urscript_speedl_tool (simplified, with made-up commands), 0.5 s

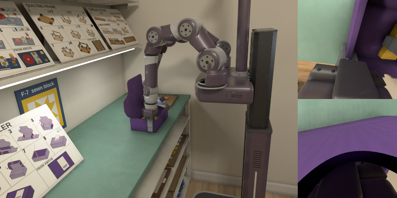R -26 538 1274, 1 100 1, 34 -1 94, 55. L -28 538 1128, -7 100 3, 36 0 93, 13. Base. Camera 561, -2 31 95, 100 8 0

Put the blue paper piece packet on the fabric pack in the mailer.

right: speedl(in_tool([0.001, 0.001, -0.006, 0.01, 0.00, 0.00]), a=5)
right: rq_move(74)
left: speedl(in_tool([0.000, 0.000, 0.000, 0.00, 0.00, 0.00]), a=5)
left: rq_move(254)
set_base([0.000, 0.000, 0.000])
